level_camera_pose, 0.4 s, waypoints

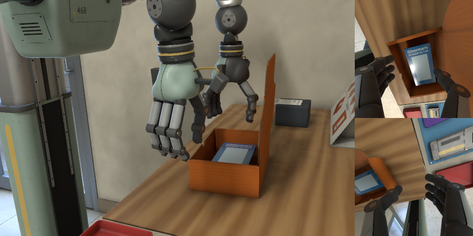R 5 206 558, 5 100 5, -63 8 -77, 49, tips 0 -35 145, 23 33 147, 0 32 147, -23 33 147. L 128 234 831, 0 100 1, 77 1 -64, 86, tips 0 53 145, 23 -50 146, 0 -50 147, -23 -51 147. Base. Camera 1135, -1 28 96, 100 5 0
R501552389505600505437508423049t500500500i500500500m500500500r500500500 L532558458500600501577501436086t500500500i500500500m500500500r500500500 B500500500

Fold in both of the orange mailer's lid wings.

R509547390511598515469517406050 L538551473502600494530494405060t500490500i500515500m500515500r500515500
